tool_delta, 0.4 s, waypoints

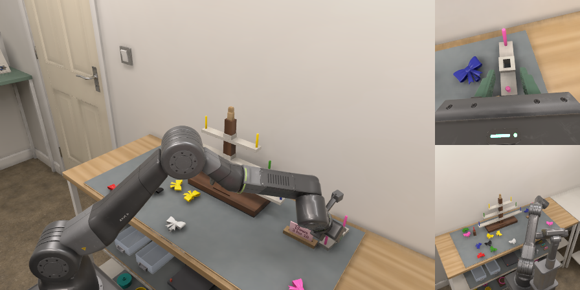R 371 713 758, 52 72 46, 67 0 -75, 46. Base. Camera 773, 1 48 88, 100 -2 0

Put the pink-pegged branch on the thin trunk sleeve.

R501499544501500499501 B500500500
